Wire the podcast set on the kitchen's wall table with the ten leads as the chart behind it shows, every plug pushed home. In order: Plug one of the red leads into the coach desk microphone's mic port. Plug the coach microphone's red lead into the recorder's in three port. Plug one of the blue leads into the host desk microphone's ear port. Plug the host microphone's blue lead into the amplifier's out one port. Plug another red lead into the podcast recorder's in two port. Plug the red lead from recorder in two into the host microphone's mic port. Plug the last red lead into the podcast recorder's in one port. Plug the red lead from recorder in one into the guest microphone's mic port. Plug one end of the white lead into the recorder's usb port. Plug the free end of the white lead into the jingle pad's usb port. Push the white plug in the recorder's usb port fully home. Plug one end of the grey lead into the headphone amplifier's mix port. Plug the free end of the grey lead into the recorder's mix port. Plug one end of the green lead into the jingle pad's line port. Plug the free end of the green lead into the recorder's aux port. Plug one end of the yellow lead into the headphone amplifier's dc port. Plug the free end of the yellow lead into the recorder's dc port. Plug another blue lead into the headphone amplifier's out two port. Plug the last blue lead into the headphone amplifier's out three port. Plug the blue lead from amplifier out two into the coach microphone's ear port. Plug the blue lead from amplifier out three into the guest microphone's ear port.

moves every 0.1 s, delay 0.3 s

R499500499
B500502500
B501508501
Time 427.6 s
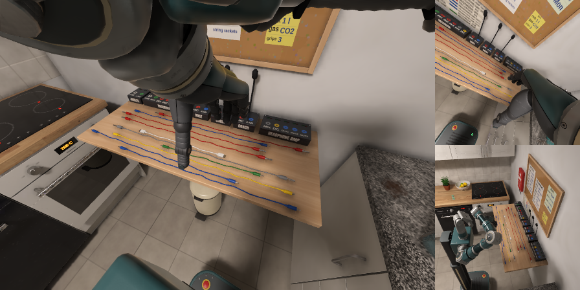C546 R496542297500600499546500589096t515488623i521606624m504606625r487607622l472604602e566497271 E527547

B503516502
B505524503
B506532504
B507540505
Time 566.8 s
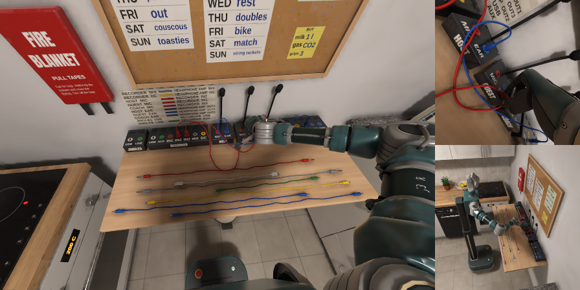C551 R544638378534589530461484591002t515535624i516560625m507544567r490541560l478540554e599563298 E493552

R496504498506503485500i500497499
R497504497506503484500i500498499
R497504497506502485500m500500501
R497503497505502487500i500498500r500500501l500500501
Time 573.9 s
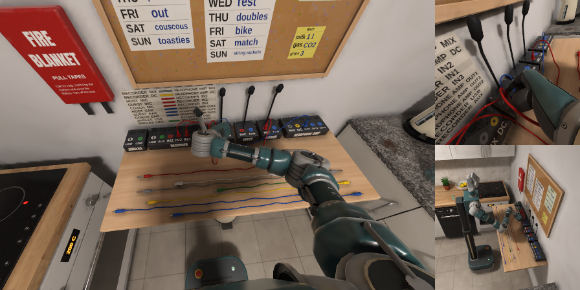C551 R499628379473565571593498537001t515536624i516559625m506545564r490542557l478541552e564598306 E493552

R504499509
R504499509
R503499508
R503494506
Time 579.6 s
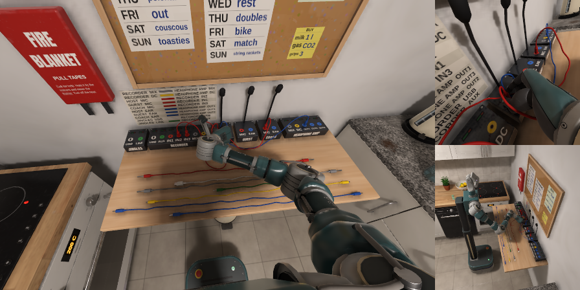C551 R500637384472561574593499536000t518538624i516558625m506545562r490543556l478542551e562606301 E493552

hold
hold
hold
hold
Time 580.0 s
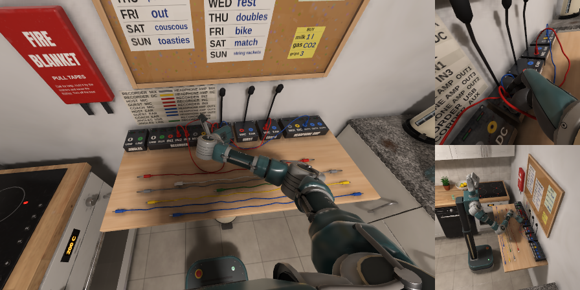C551 R500637383472562573593499537000t517538624i516558625m506545562r490543556l478542551e562606300 E493552

hold
Rt501520491i504479491m500499503r500499502l500499501
Rt499505498i501493498m500500504r500499504l501498505
Rt498494500i499504500m500499510r500497507
Rt498493501i499505501m500499505r500498508
Rt498493501i500505501m500500503r500499505
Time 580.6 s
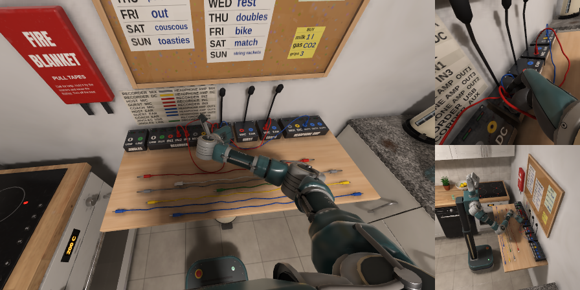C551 R500637383472562573593499537000t517537624i516558625m507545565r490542558l478541552e562606300 E493552

Ri500504501m500500502r500501503l500500502
R500499498t500499500r500500502
R500499497i499502500r500500501
R501497494i499501499m500500502l500500502
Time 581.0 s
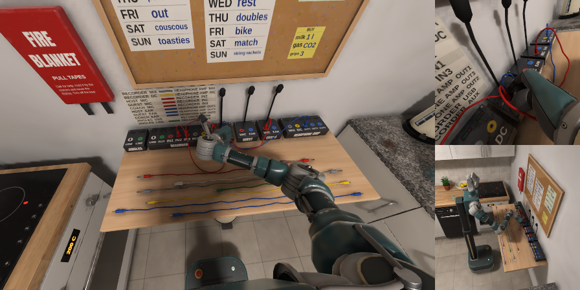C551 R500637383472562573593499537009t515530625i516563626m507544570r490540565l478540556e562606300 E493552

R502494490i499500499
R504489484
R503485478500498499500l501499501
R499482473500495498500i500499500e515496498
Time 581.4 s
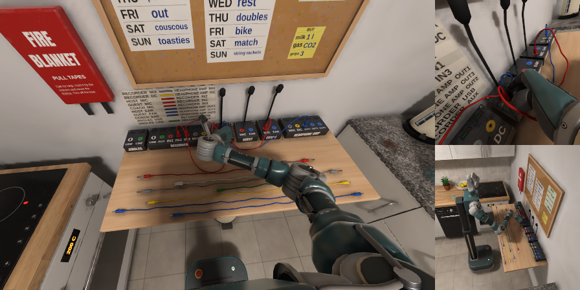C551 R501636381472562573593499537009t515530624i515564625m507544573r490540566l478540559e563606299 E493552

R492480471499491497500e514493500
R484480470497487496500e511492501
R477481468496484494500e507493502
R473482468497482494500e504493505
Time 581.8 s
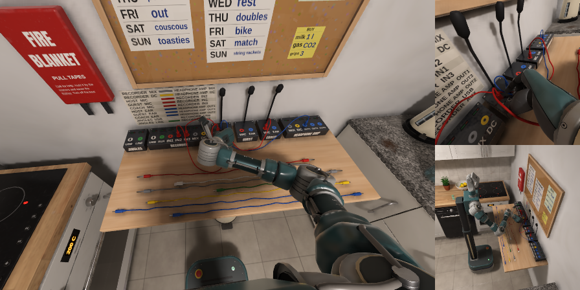C551 R501630373470563572591498541009t515531624i515564625m507544574r490540566l479539560e568606298 E493552

R472482470497482494500e501493506
R469486473496482494500e496493508
R465490477496482494500e491493509
R460495481496481494500e486495510
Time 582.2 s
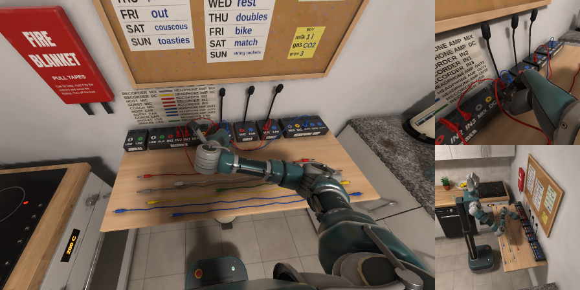C551 R491622358458569559577493563008t515531624i515563625m507544574r490540566l479539560e571602300 E493552

R458497483496481494500e482495511
R457498485496482494500e480495512
R457498485496482494500e478493512
R457499485496482494500e477493511
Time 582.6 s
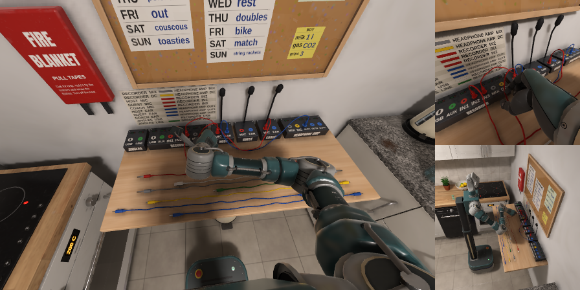C551 R475620350452576543558491581008t515531624i515563625m507544574r490540566l479539560e565600304 E493552

R457499485496482494500e476492511
R458501484496482494500e476493509
R459504484496481494500e476493508
R461510482496481494500e478495506
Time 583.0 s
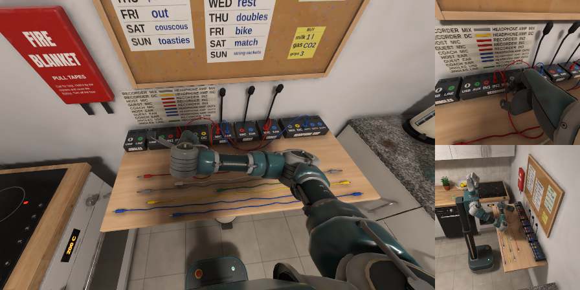C551 R458620343450583525535492593008t515531624i515563625m507544574r490540566l479539560e555597309 E493552

R462514481497482495500e478497504
R465518480497483495500
R468521481497484495500
R475524485497487496500
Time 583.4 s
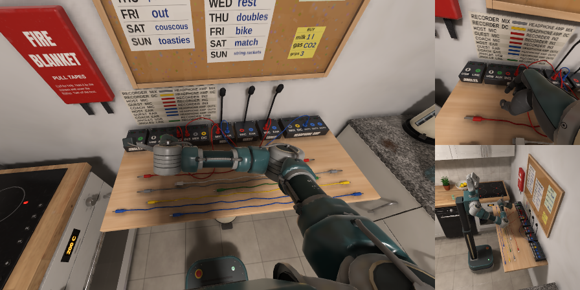C551 R442624336453588508509496600008t515531624i515563625m507544574r490540566l479539560e545595311 E493552

R483525490498491497500
R492521495
R497515497e499503498
R500508498
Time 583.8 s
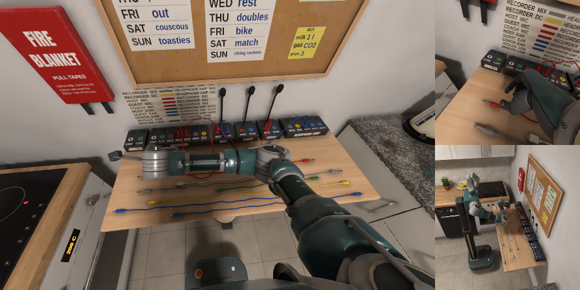C551 R432633330458591496490500600008t515531624i515563625m507544574r490540566l479539560e539597310 E493552

hold
hold
hold
hold
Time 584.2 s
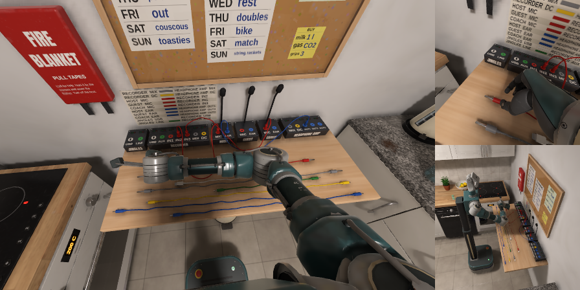C551 R432638329458591496489500599008t515531624i515563625m507544574r490540566l479539560e538598310 E493552

R496506499
R493512498
R490519497
R491520497
R494518497
R497513498
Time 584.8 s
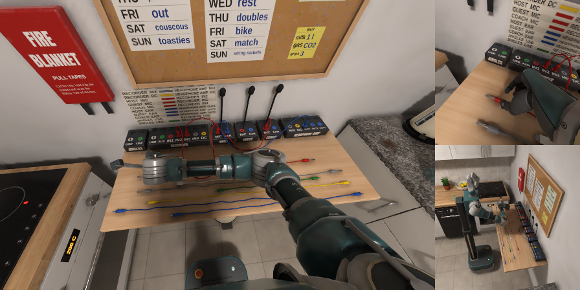C551 R430641329458591496489500599008t515531624i515563625m507544574r490540566l479539560e537599309 E493552

R499509499
R500506499500500500500
hold
R500501499
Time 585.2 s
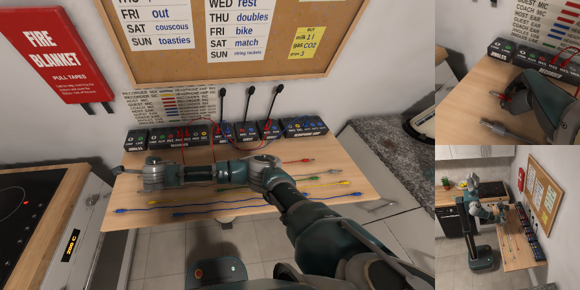C551 R428648329458591496489500599008t515531624i515563625m507544574r490540566l479539560e535602306 E493552

hold
hold
Rt499500500
hold
R500501500
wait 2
R500502499t498500500
R500503499
hold
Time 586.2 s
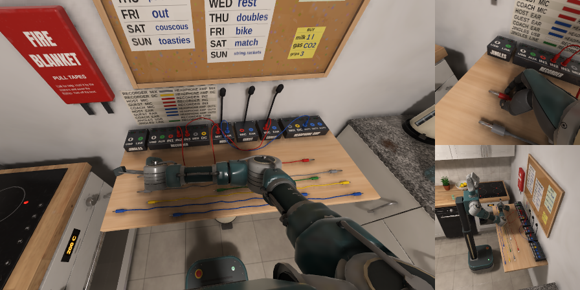C551 R428649329458590495489500599008t516531624i515563625m507544574r490540566l479539560e535603306 E493552

hold
Rt499504500i501496500
Ri500496500
Rt499505500
Rt499506500i500496501
Ri501496500
Rt499507499i500499500
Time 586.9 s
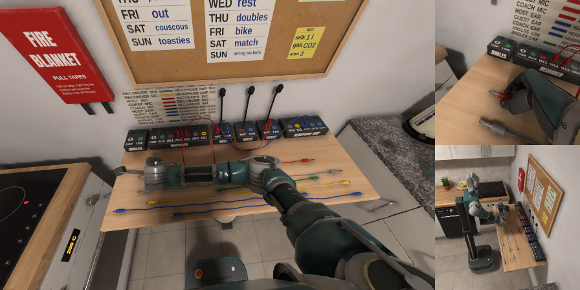C551 R428649329458590495489500599005t516532625i516560625m507544574r490540566l479539560e535603306 E493552

Rt499505498i501496498
Rt499510497i501492498m500499499r500500498l500500499
Rt499513496i502487496m500500497r500500497l501500497
Rt500514496
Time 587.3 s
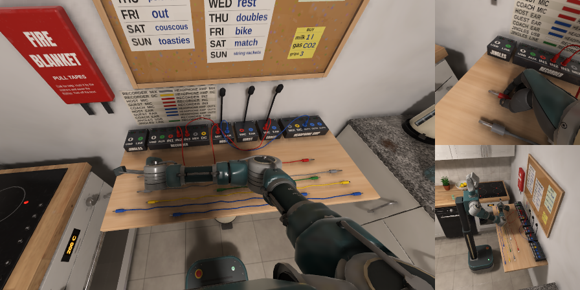C551 R428648329458590495489500599003t517534625i516559626m507544574r490540566l479539560e535603306 E493552

Ri502488496m500500497r500500497
Rm500500497r500500497l501500497
Rm500500497
Rm500500497r500500497
Rm500500497r500501497l500500498
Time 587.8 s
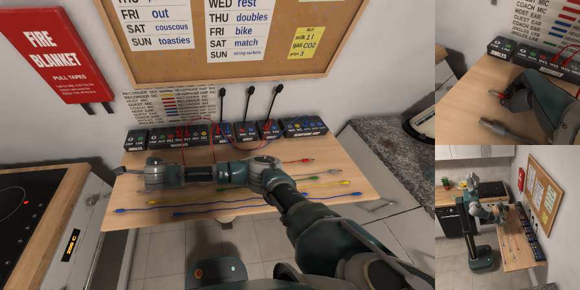C551 R428649329458590495489500599002t517534625i516557626m507544570r490540563l479539557e535603306 E493552

hold
R500502499m500500497r500501497l500501498
R500499500
R499495500m500500497r500501498e500495504
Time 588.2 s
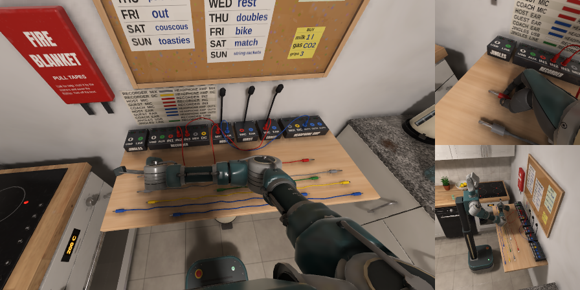C551 R428649329458590495489500599002t517534625i516557626m507544566r490540559l479539553e535603306 E493552

R499488503501501500500m500501498l500501499
R500481506502503500500t500510497i501491497r499501499
R500475512503505500500t500507498i501494498m500500501r499502500
R500472517503506500500m500499502r500501501l500500501
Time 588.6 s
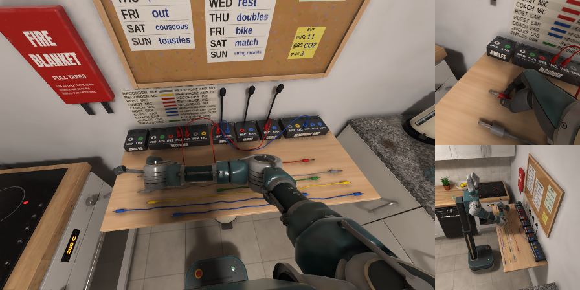C551 R428647329458591495489500599001t516535625i516558626m507544564r490541557l479540552e535602306 E493552

R501473523504507500500m500499503r500500502l500500502e494486509
R501479527504508499500e493486508
R501487532505508499500e492488506
R501494535504508500500
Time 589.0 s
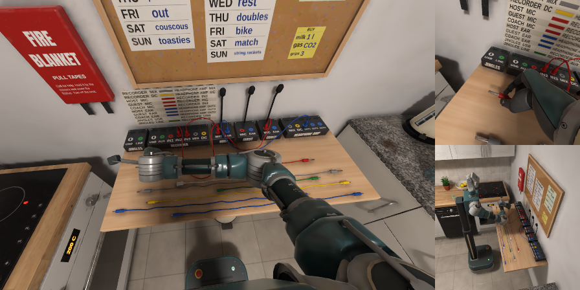C551 R429636337458591503498496600002t516534625i516558626m507544565r490542558l478541552e533597310 E493552

R502498538504508500500
R502500538504508500500
R502501534505507500500r500500501
R501504528504506500500t501509497i501492497e490495501
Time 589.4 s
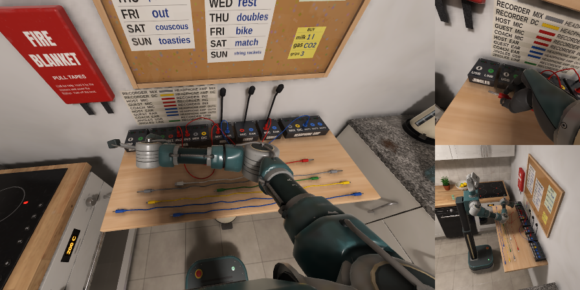C551 R429633350459590512508491599002t516535625i516558626m507544566r490542558l478541553e531594311 E493552

R501506520503504500500t501510497i501490497m500500499r500501499l501500499
R500507511502502500500t501507498i501493498
R500506504501501500500r500500499l501500500
Rm500500501r500499501
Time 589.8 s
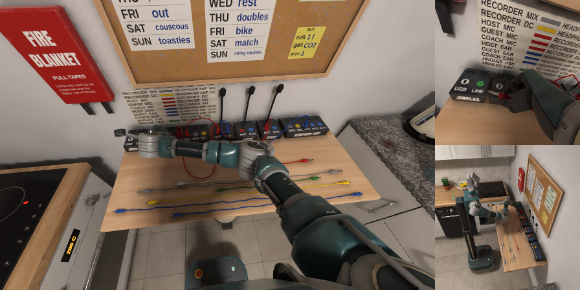C551 R430634364461590521517485597001t516535625i516558626m507544566r490542559l478541553e526592311 E493552

hold
hold
hold
hold
R501503498t500505498i500494498m499500501l500500501
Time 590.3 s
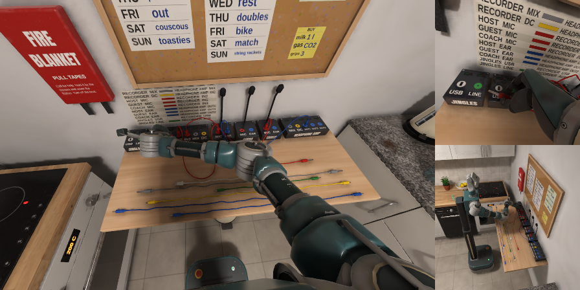C551 R430636366461589522518484597002t516535625i516559626m507544566r490541559l479541553e526593311 E493552

R502506498500501499500r500500501
R502507498l500499501
R500506498500500501500m500500501
R501505498501499505500
R502505498502498510500t500506499
R503505499503498515500t500505499m500500501r500500501l501500501
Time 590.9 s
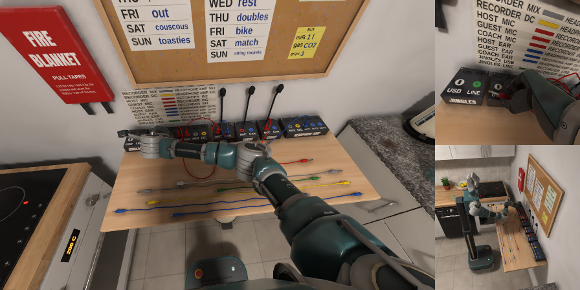C551 R431638366462590522519484597002t516534624i516558626m506544567r490541560l478540554e526594310 E493552

R503505499503497518500i501495499
R503505499503497518500m500500501e522516492
R503505499503497515500t500504499e518513492
R501504498502498509500t499504499m500500501e510509494
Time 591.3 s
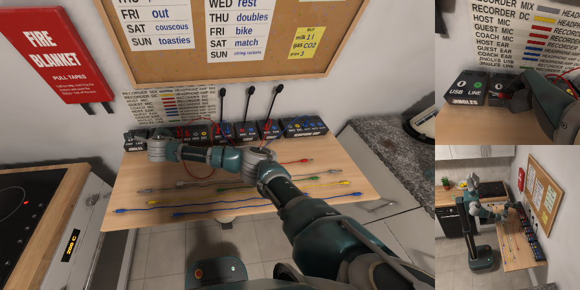C551 R431638366447582524519484597002t517535625i516559626m506544568r490541561l479540555e533599308 E493552

Rr500500501l500500501e504504497
R499503499500500501500
hold
hold
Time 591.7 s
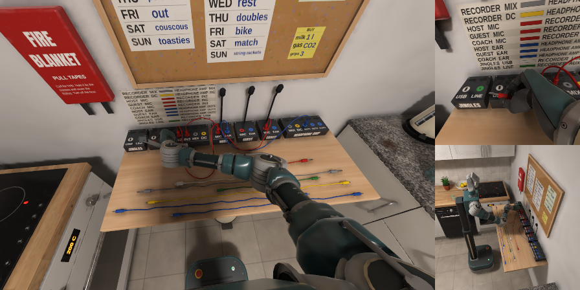C551 R431639366434571524518484597002t518534625i516559626m506544569r490541561l479540555e538603306 E493552

R500500499t499506499i501493498m500500501r500499500
R500497499t499511497i502488496m500499500
R500492497t500517494i503482493m500500498r500500498l500501498
R500486495501500499500t500516495i502484494m500500497r500500497
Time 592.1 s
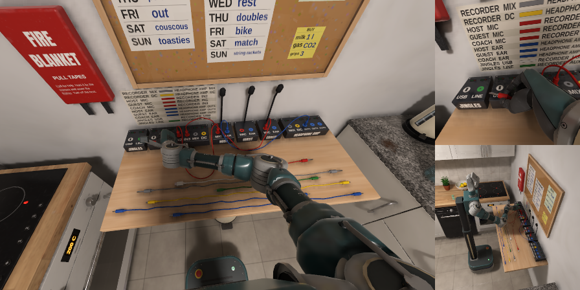C551 R431639366433570524518484597002t517534625i516559626m506544569r490541562l479540556e538603306 E493552

R500481492502499498500t500510497i501489496m500500497l501501498
R501481490503497495500t500508498i501491497m500500497r500501497l500501498e505488508
R502483490504494491500m500500497l500501498
R503486492506492488500m500501498
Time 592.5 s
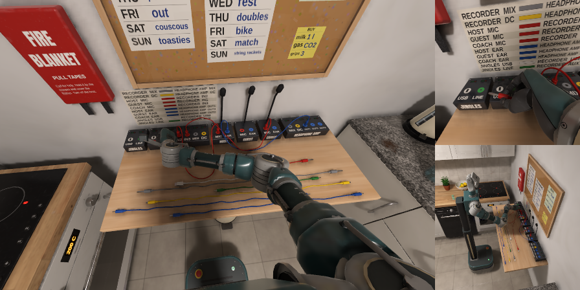C551 R431635364434571524518483597001t516535625i516558626m506544568r490541560l478541554e539602307 E493552

R503488493507490486500r499501499l500500499
R502489492508489485500
R503490493508490484500
R503491492508490484500e502477512
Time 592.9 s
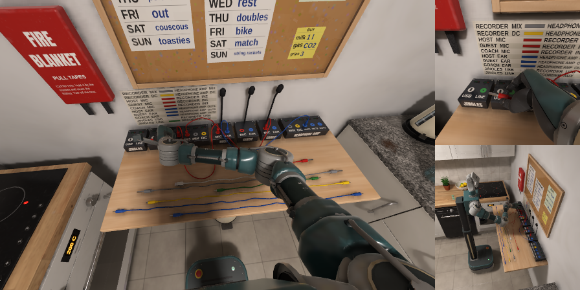C551 R433629361441577524507475597002t516534625i516558626m506544565r490542558l478542552e542595311 E493552

R502490493508489484500
R503491494508489484500
R504493495508489484500
R506495496508490484500
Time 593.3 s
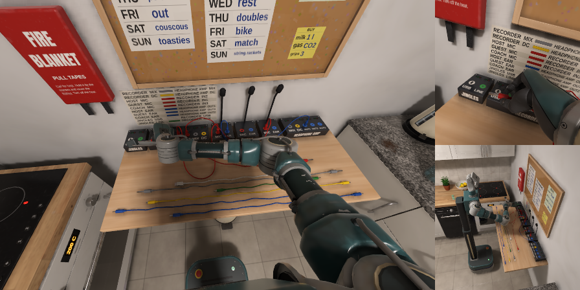C551 R435626359454585525489466593002t516534625i516558626m506545564r490543557l478542552e543589314 E493552

R507496498508490484500
R507498500508490484500e501478507
R505499503507489484500e499477507
R503499505507489484500e496479506
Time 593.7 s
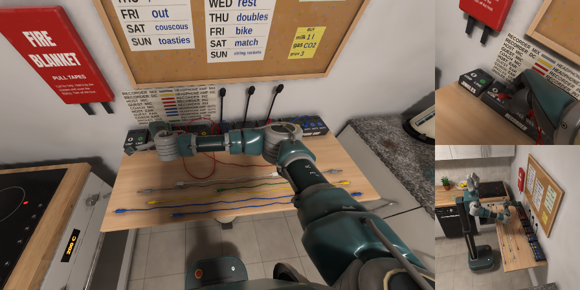C551 R438623357472591530464461585002t516534625i516558626m506545564r490543557l478542552e544579319 E493552

R501500507508490484500e494481505
R499500508508490485500t501509497e492482504
R499500509508489484500e489480504
R499499508508489484500
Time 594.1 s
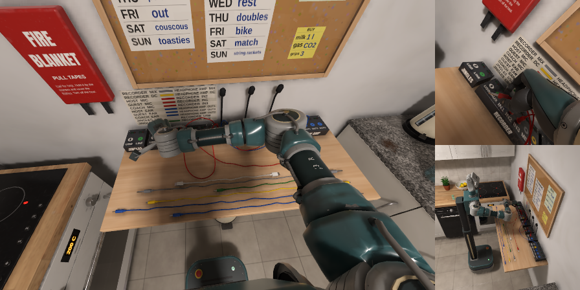C551 R441623360487592537444463574002t516534625i516558626m506545564r490543557l478542552e543570321 E493552

R500499508508490484500
R499499508508490485500
R499500509508489485500
R500500509508489484500
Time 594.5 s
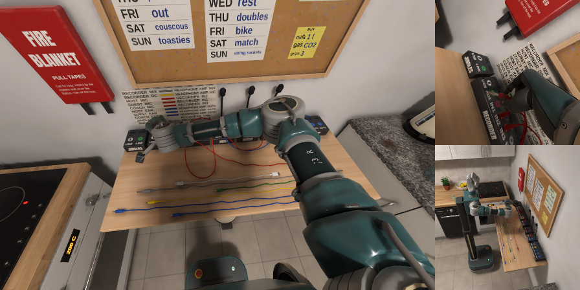C551 R442623364501588547426470560002t517534625i516558626m506545564r490543557l478542552e539562322 E493552

R500500509508490484500e488482500
R500500508508490485500e485485500
R500500508508490485500e487485500
R500501507507491486500m500500499
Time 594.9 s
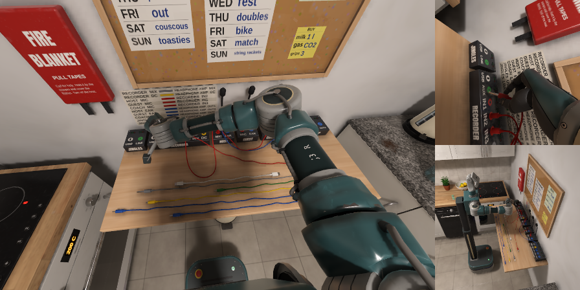C551 R442623368511582556414480547002t517534625i516558626m506545564r490543557l478542552e536558323 E493552

R500500506506493489500
R500500503504495493500
hold
R500499500
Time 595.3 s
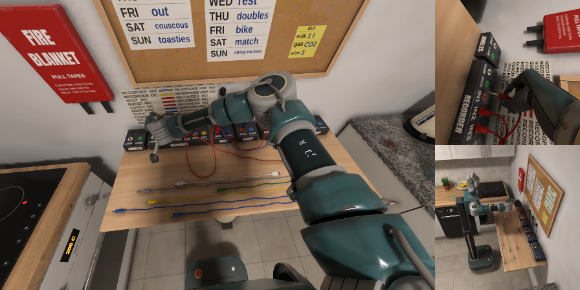C551 R443622373520571567405496531002t517534625i516558626m506545564r490543557l478542552e530550322 E493552

hold
hold
hold
R499500498500500499500
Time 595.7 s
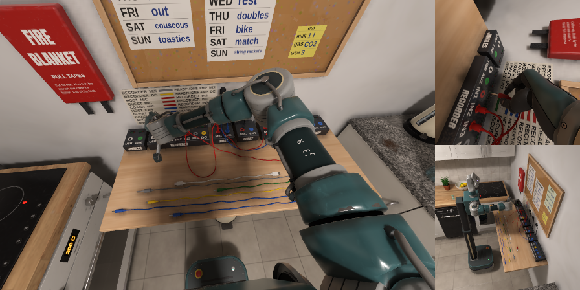C551 R443622374520569570404500528002t517534625i516558626m506545564r490543557l478542552e529550322 E493552

hold
hold
R500499499
hold
hold
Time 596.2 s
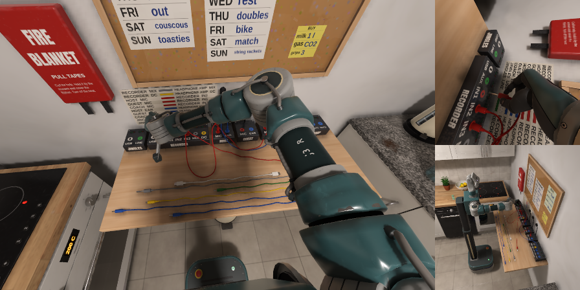C551 R443622374521569570404500528002t517534625i516558626m506545564r490543557l478542552e529550322 E493552

hold
hold
R499499498
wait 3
R501507502504500498500t501513496i502487495
R503513504507500496500t501516495i502485494r500500499
R503515503506500497500t502517494i503483493l500500499e502524499
R501511501t501516495i502485495e504520499
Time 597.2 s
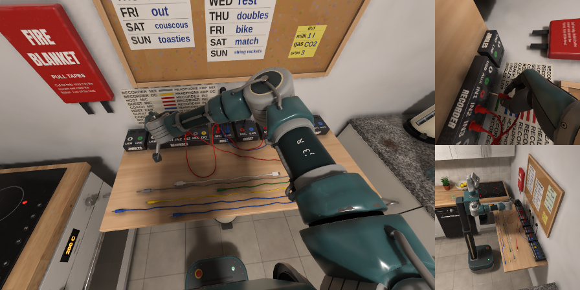C551 R443622374521568570404500528002t517534625i516558626m506545564r490543557l478542552e529549322 E493552

Rm500500499r500501499e500512500
hold
hold
R500498499
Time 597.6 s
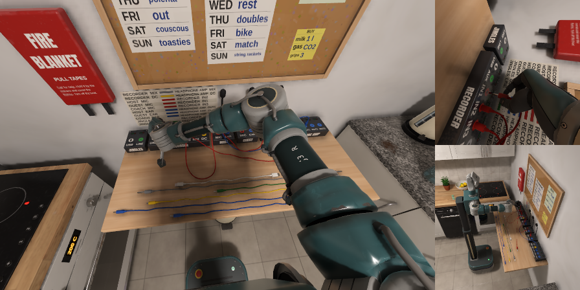C551 R444629375523563574404502528001t517535625i516558626m506545563r490543556l478542551e529558322 E493552

hold
hold
hold
R500502499500500498500
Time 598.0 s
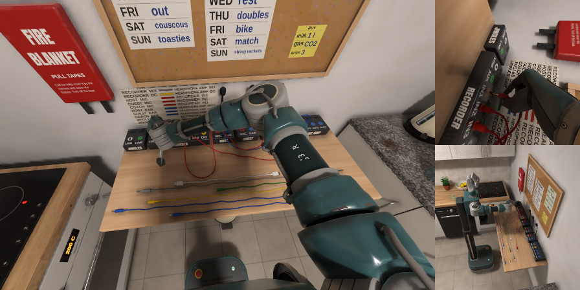C551 R444627375523563574404502528001t517535625i516558626m506545563r490543556l478542551e529557322 E493552

R500504499
R499504499499500498500
R500504499
R500502499
hold
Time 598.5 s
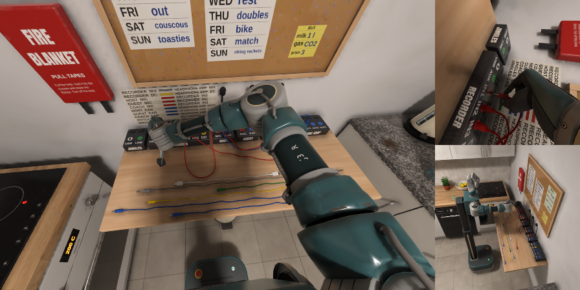C551 R444628376524563574404503528001t517535625i516558626m506545563r490543556l478542551e528557322 E493552

hold
hold
hold
R500504499
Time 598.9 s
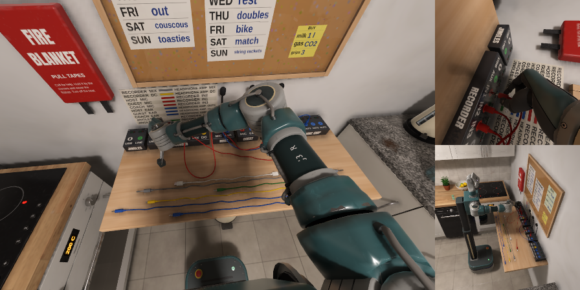C551 R444629375524563573404504528001t517535625i516558626m506545563r490543556l478542551e528557322 E493552

R500508499501500501500
R500509499502500505500t500515495i503484493
R501507498503500510500t500516495i503482493
R503507498504500512500t502519493i504479491
R504508498504500512500t503522492i504477490
R502508499503500508500t504525490i505474488
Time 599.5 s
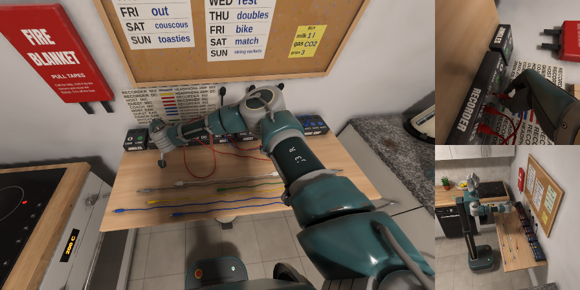C551 R444631376522563575404499528001t516535625i516558626m506545563r490543556l478542551e530562322 E493552

R501508499t505528488i505471486
R501509498t506530486i505468483
R502510499
R502512499t508529487
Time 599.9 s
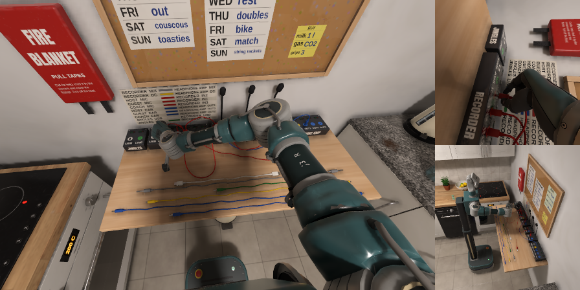C551 R444633376513561578405485528000t514536624i517558626m506545563r490543556l478542551e534568321 E493552

R502513499i506469484e498504499
R501514499
R501513500
R502512499
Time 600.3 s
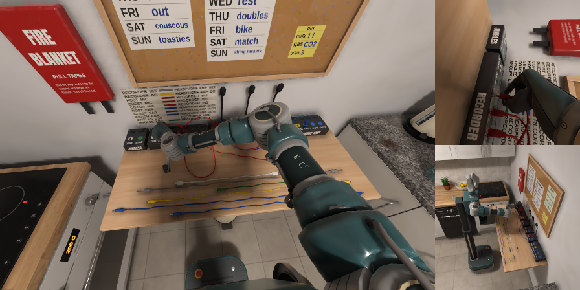C551 R445634376513561578405484528000t513537624i516558626m506545563r490543556l478542551e534570322 E493552

R502511499
R502511499
Rt506530486
R501504500
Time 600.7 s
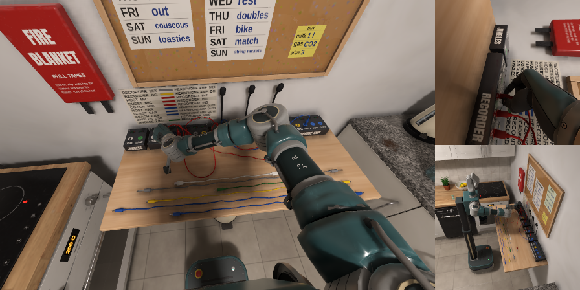C551 R445636376513561579405484528000t513537624i516558626m506545563r490543556l478542551e534571322 E493552

R501498500
R500497500
hold
hold
